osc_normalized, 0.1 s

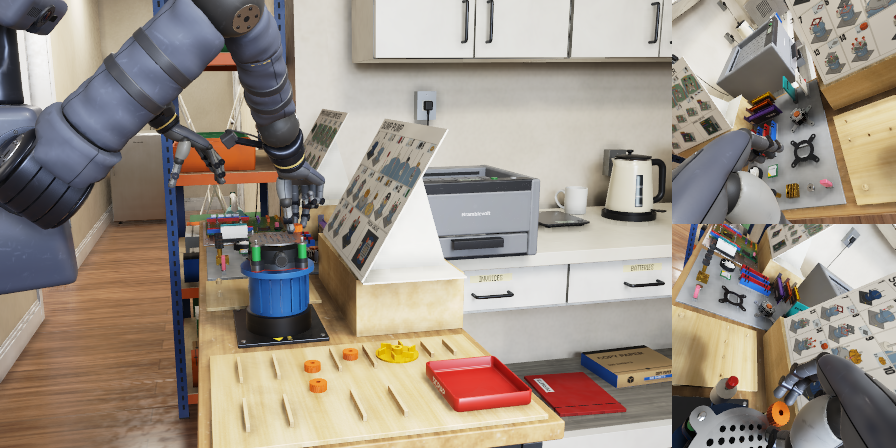R 528 -56 194, 3 3 -100, 76 65 4, 30, tips 15 24 125, 24 69 125, 6 69 125, -10 41 66, -21 40 59. L 471 305 240, 0 0 -100, -100 0 0, 96, tips 15 12 123, 21 -106 124, 4 -106 125, -13 -107 122, -28 -104 102. Base. Camera -62 -1149 446, 52 83 -20, 85 -53 -1

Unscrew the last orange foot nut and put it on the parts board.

[0.001, 0.000, 0.004, 0.001, 0.000, -0.129, 0.37, 0.000, 0.000, 0.000, 0.000, 0.000, 0.000, 0.000, 0.000, 0.000, 0.000, 0.000, 0.000, 0.000, 0.000, 0.000, 0.000, 0.000, 0.000, 0.000, 0.000, 0.000, -1.00, 0.000, 0.000, 0.000, 0.000, 0.000, 0.000, 0.000, 0.000, 0.000, 0.000, 0.000, 0.000, 0.000, 0.000, 0.000, 0.000, 0.000, 0.000]
